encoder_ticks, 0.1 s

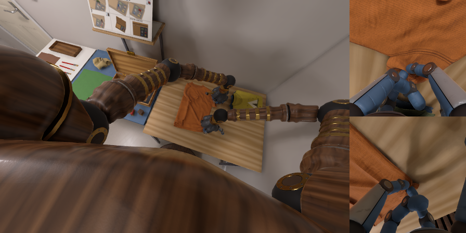R joints 41 75 -139 120 46 -55 -81, 404 -137 29, 0 8 -100, -100 2 0, 1, tips 0 -8 178, 140 0 161, -2 12 179, 26 0 113. L joints -5 63 -101 57 70 -65 -46, 668 -172 28, 4 -2 -100, 42 91 0, 0, tips 0 8 177, -26 0 114, 0 -11 179, -141 0 161. Torso joints 495. Base. Head 18 69. Camera 91 15 933, 34 11 -93, 31 -95 0
2517,2902,462,3411,2572,1421,1130,1,0,-8,178,140,0,161,-2,12,179,26,0,113,1994,2769,900,2693,2843,1308,1520,0,0,8,177,-26,0,114,0,-11,179,-141,0,161,495,0,0,2048,2252,2829

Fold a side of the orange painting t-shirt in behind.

2516,2902,463,3408,2574,1423,1127,0,0,-3,175,140,0,161,0,5,175,26,0,114,1980,2769,908,2667,2847,1309,1511,0,0,3,174,-26,0,114,0,-6,176,-141,0,161,495,0,0,2048,2252,2828
